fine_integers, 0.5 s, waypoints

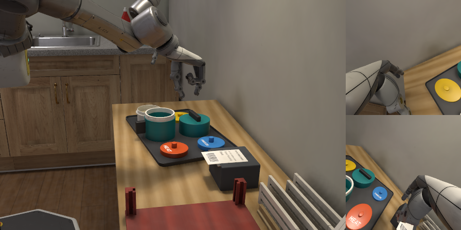R 536 -508 233, 7 -5 -100, 100 0 7, 18, tips 15 27 134, 16 75 135, 6 47 80, -11 43 72. L 673 -45 222, 0 0 -100, -100 0 0, 104, tips 9 10 133, 26 -112 135, 6 -113 135, -11 -44 71. Camera 62 -1406 541, 40 85 -35, 91 -42 1
53628,-50804,23281,21618,21598,173,1825,1462,2655,13408,1629,7467,13542,619,4734,8041,-1088,4337,7177,67299,-4463,22192,-22222,22203,36,10370,875,1006,13303,2583,-11241,13487,648,-11254,13532,-1096,-4361,7149

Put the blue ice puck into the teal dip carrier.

60660,-50738,16043,21321,21392,-681,1839,1436,2690,13400,1585,7503,13541,605,4729,8045,-1087,4349,7195,67325,-4468,22191,-22226,22205,23,10370,877,990,13309,2591,-11247,13484,648,-11254,13532,-1096,-4296,7109
